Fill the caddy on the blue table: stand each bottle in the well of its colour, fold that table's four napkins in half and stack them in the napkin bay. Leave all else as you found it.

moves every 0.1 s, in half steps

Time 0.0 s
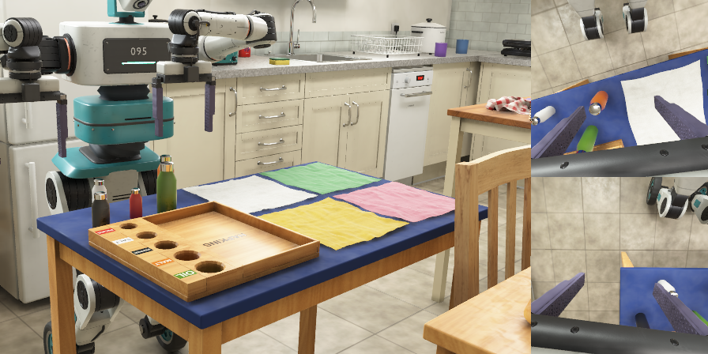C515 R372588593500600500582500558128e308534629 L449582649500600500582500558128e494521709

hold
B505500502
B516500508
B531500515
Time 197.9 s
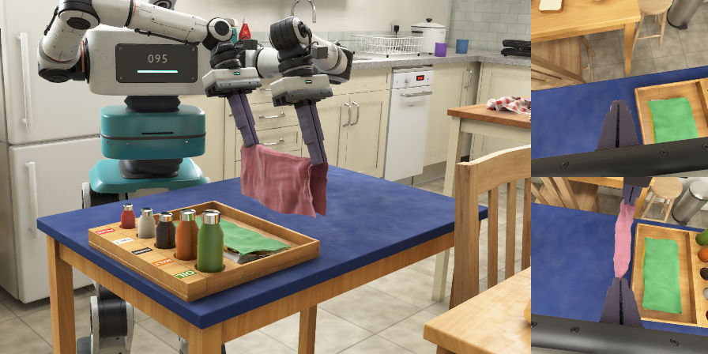C515 R493579604534587463426500432002e399506607 L527579567527592471427500432002e540537652

hold
hold
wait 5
R498508496 L498508496
R494516495500498500500 L494518495
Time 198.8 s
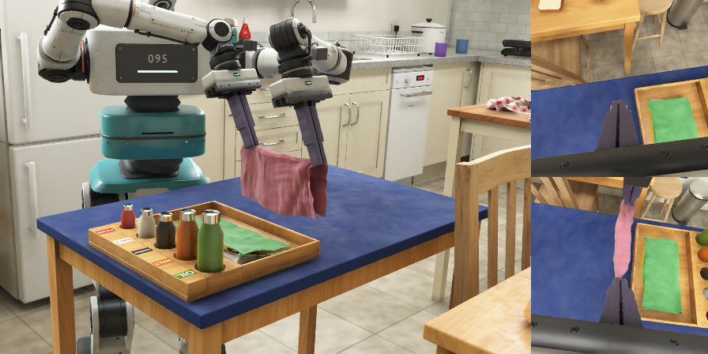C515 R492580603534587463427500432002e399507607 L527580567527592471427500432002e540537652

R491520493 L491522493
R489522491 L489522491
R489524491 L489524491
R487524489 L487524489
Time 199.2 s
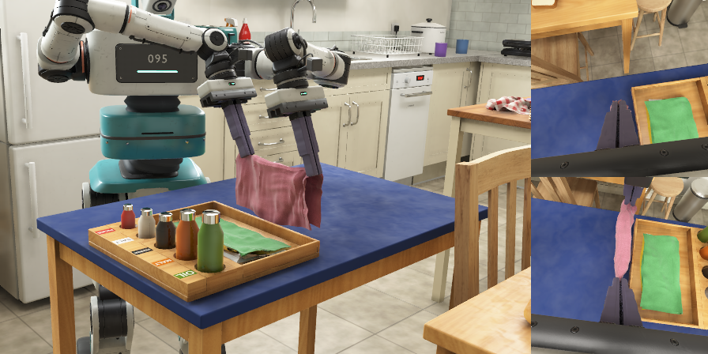C515 R490584602534587463427500432002e397509605 L525584565527592471427500432002e539539650

R487522487 L487524487
R485522487 L485524485
R483524485 L485524485
R483522483 L481522484
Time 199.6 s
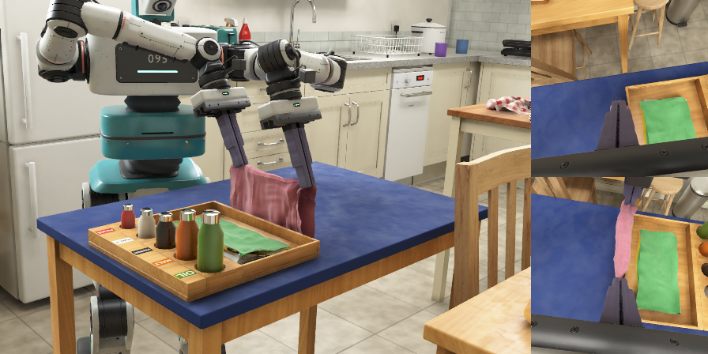C515 R486590598534587463427500432002e394511603 L521590562527592471427500432002e536542648

R480520482 L478520482
R476518482 L476518482
R474518480 L474516480
R472516480 L472516480
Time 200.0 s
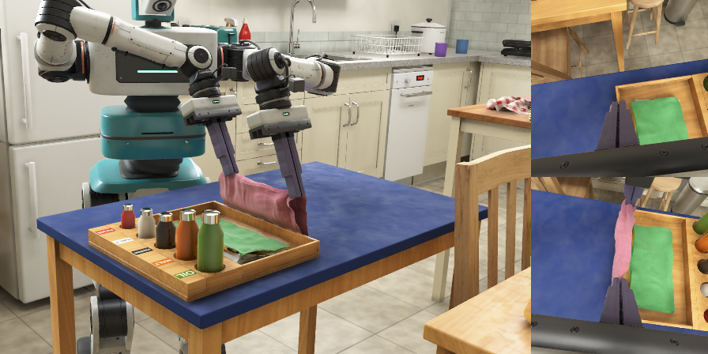C515 R482593595534587463427500432002e390513600 L516594558527592471427500432002e532543644

R470516478 L472516478
R470516478 L472516476
R472516476 L472516476
R472516476 L472516476
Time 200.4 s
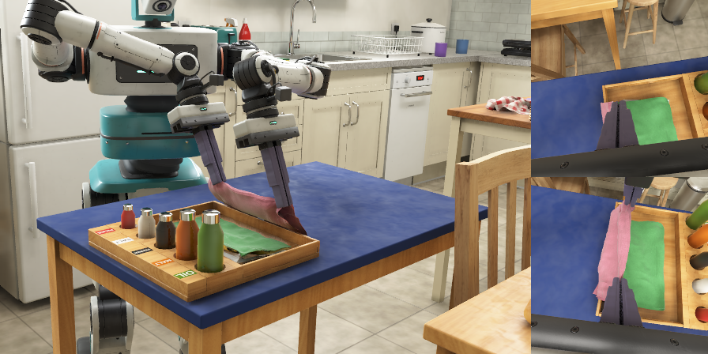C515 R475597590534587463427500432002e383514597 L510597553527592471427500432002e526545639

R472516476e471502492 L472514476
R472514476 L472514476
R474514474 L474516476
R474516476 L474516476
